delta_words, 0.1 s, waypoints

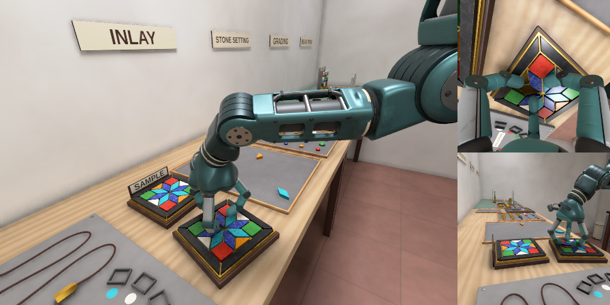R -39 325 370, 1 100 1, 77 -1 -64, 37, tips 0 -26 136, 23 13 137, -23 14 137. Base. Camera 352, -2 41 91, 100 5 0

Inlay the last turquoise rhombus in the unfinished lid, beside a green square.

R right 3 up 11 away 2 tipaway 0 open 1t500500500i501500500m500500500 B500500500
